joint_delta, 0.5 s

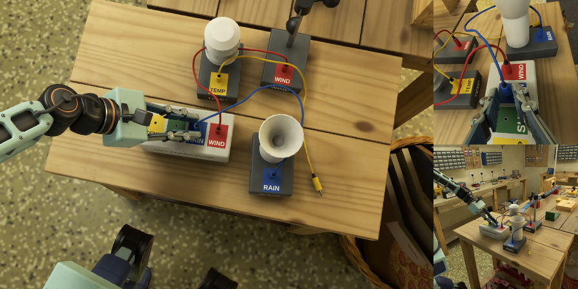R joints -91 48 -62 125 -11 32 104, 442 77 85, 40 -61 -68, -83 -55 0, 24. Torso joints 313. Base. Camera 255 -83 1025, 19 10 -98, 46 -89 0

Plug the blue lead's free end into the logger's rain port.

R464472473497491540496500
